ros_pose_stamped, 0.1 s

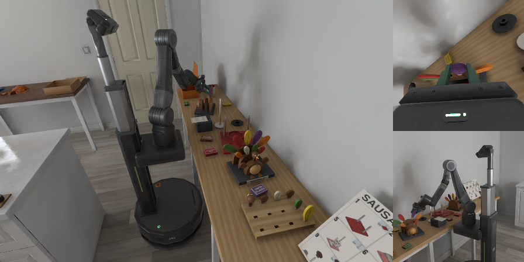R 447 349 192, 76 5 -65, -33 -83 -45, 37. Base. Camera 107 -1051 744, 13 84 -53, 98 -19 -5
pose: {position: {x: 0.4470, y: 0.3495, z: 0.1917}, orientation: {x: -0.873, y: 0.251, z: -0.393, w: 0.142}}
gripper: {position: 0.0367}
base: {forward: 0.0000, left: 0.0000, turn_left: 0.000}

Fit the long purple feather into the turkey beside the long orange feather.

pose: {position: {x: 0.4480, y: 0.3519, z: 0.1860}, orientation: {x: -0.873, y: 0.251, z: -0.393, w: 0.142}}
gripper: {position: 0.0000}
base: {forward: 0.0000, left: 0.0002, turn_left: 0.000}
